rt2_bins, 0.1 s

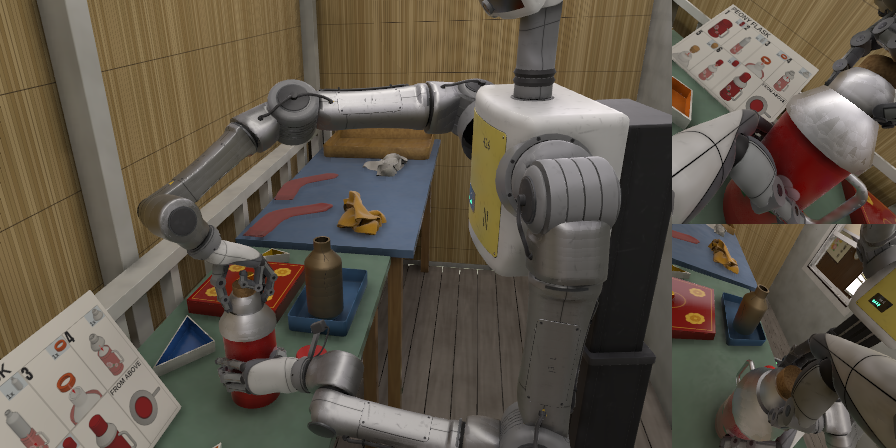R 578 8 227, -2 0 -100, -85 -53 2, 54, tips 13 16 134, 27 86 136, 7 86 135, -11 47 60. L 580 9 91, 43 -85 -31, -89 -45 1, 102, tips 9 11 132, 25 -112 135, 7 -103 136, -10 -104 132. Base. Camera 366 926 773, 3 -92 -39, -100 -1 -4

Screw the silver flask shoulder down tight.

0 128 128 128 129 127 89 159 128 128 128 128 128 128 128 128 128 128 128 128 128 128 128 128 128 128 41 128 128 128 128 128 128 128 128 128 128 128 128 128 128 128
